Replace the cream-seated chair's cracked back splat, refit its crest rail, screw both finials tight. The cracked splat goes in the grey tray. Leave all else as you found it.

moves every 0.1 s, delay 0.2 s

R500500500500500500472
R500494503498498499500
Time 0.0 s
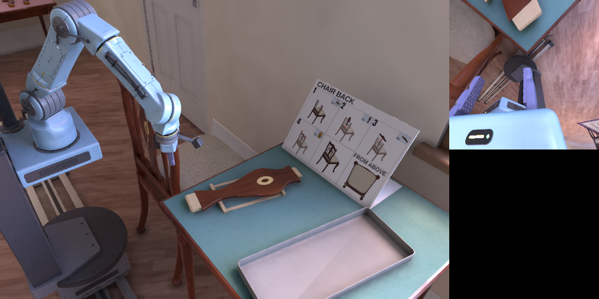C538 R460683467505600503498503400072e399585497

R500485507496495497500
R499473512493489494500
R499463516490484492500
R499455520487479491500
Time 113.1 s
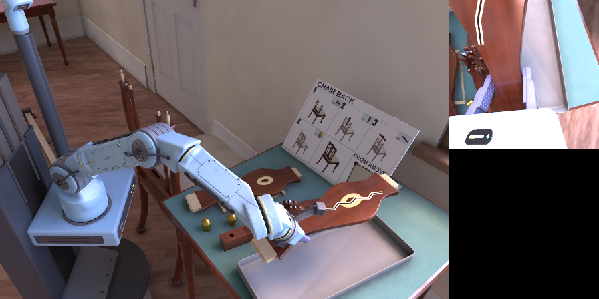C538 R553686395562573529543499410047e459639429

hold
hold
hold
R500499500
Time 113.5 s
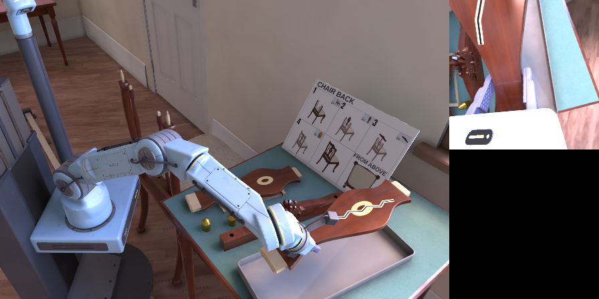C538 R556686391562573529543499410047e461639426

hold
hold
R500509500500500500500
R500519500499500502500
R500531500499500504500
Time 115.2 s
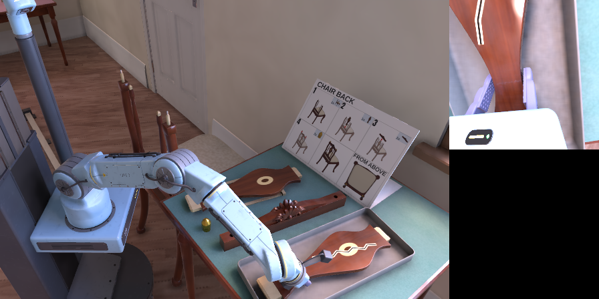C538 R556725391550583524544500410047e469655426

R500503500
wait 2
R500502500500500500524
R500500499
R502500496
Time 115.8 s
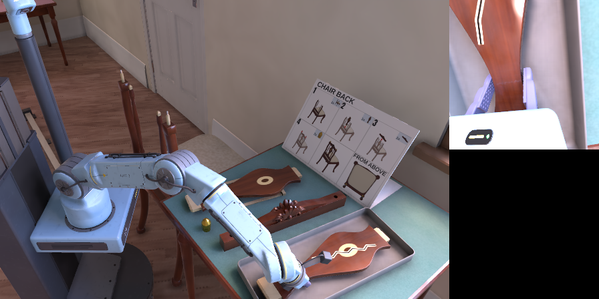C538 R556726391551583524544499410047e470655426

R503498493
R501491494
R499481496
R497473498
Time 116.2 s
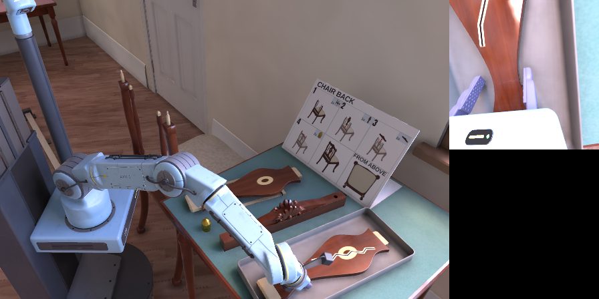C538 R557726390551583524544500410071e470657424

R496468498
R494465497500501500500
R493464496500502500500
R489462494501504500500
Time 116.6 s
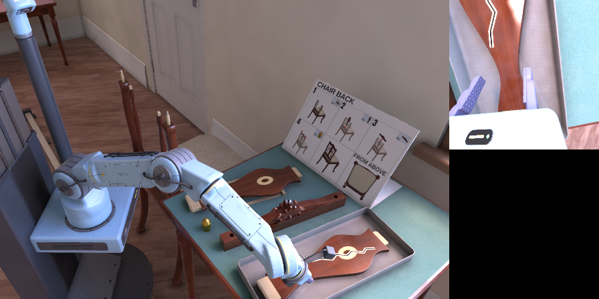C538 R556713388551583524544499410071e467650425

R487463493501505499500
R489471494500504499500
R493481496500503500500
R496491498
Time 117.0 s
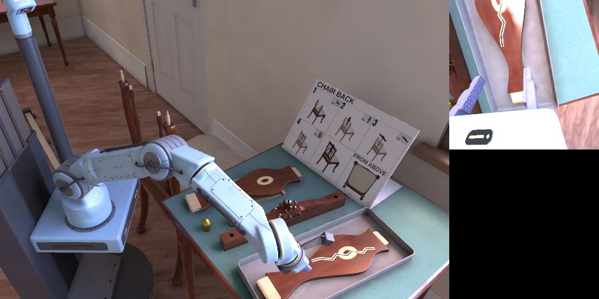C538 R551697385553582522538500408071e462640427

hold
hold
hold
hold
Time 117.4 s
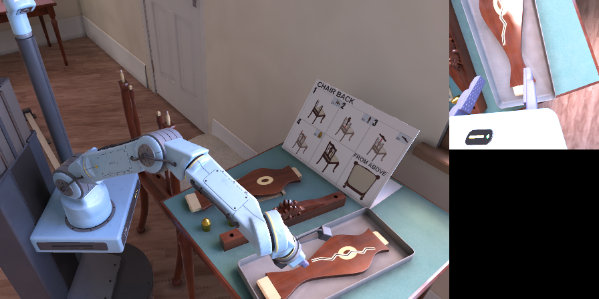C538 R549693385553582521536500407071e461639427

hold
R500500501
hold
R500500501
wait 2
B499501500
B496505500
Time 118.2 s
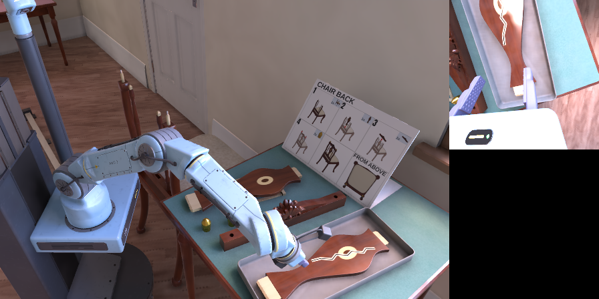C538 R549693385553582521536500407071e461639427

B492511500
B486520500
B479528500
B474535500
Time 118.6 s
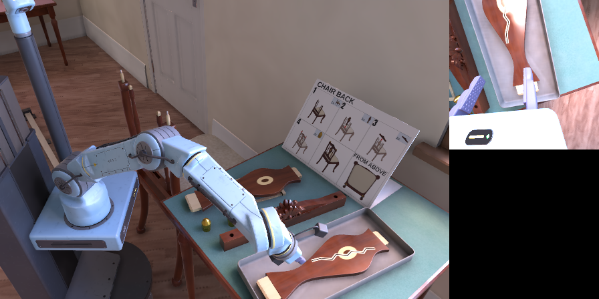C538 R547694388553582521536500407071e459639429

B470541500
B466546500
B463549501
B461552501
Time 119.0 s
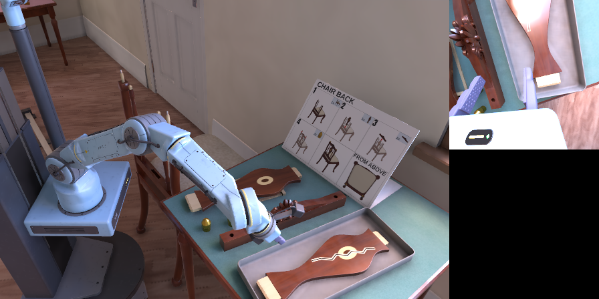C538 R533693407553582521536500407071e445639450

B461554500
B460554500
B461553500
B464550500
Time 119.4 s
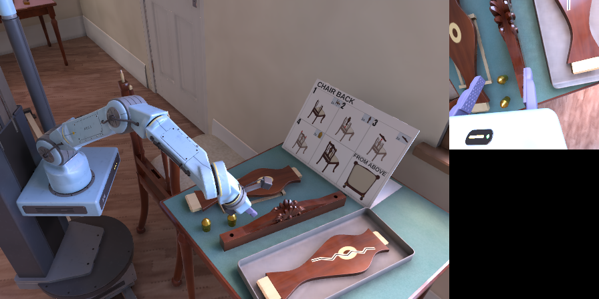C538 R518694428553582521537500407071e432639467

B465547500
B469542500
B473537500
B478530501
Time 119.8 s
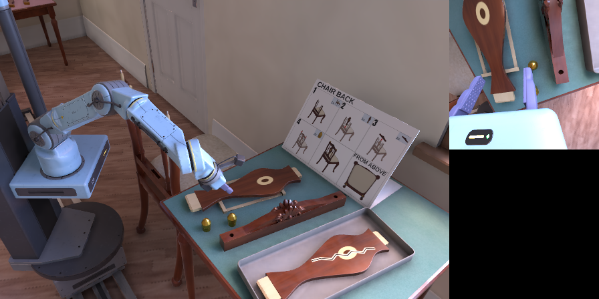C538 R502693450553582521537500407071e416639490

B483522501
B489514500
B496507500
hold
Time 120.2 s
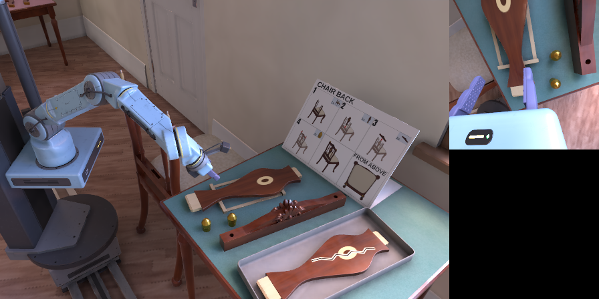C538 R493693463553582521537500407071e405639504

hold
hold
hold
hold
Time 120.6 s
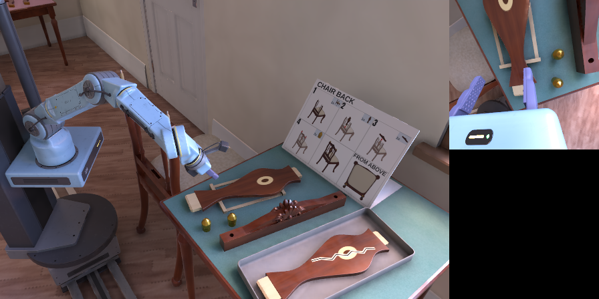C538 R493694463553582521537500407071e405639505

R501509500
R503519501
R505530501500499500500
R506536502
R506541501
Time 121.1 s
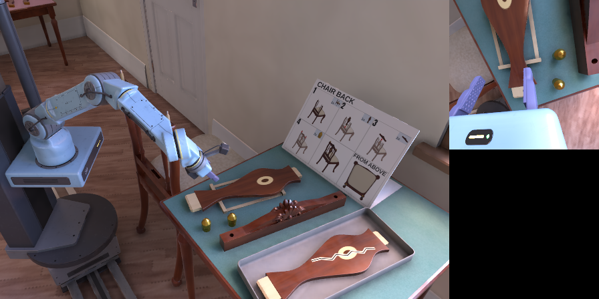C538 R494699464553582521537500407071e406642505

R507539503
R506531503500499500500
R506524504
R507519504
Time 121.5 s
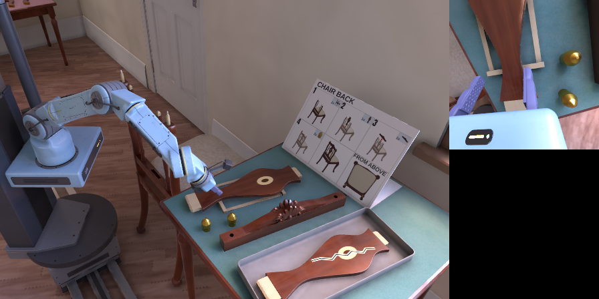C538 R497716465553582522538500407071e410650503

R509516506
R508514506
R507512505
hold
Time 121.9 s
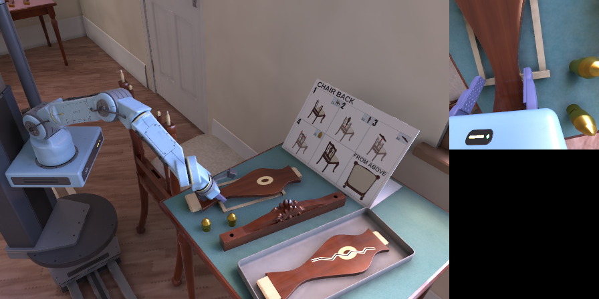C538 R500723467553582522538500408071e412654503

R501502501
hold
hold
hold
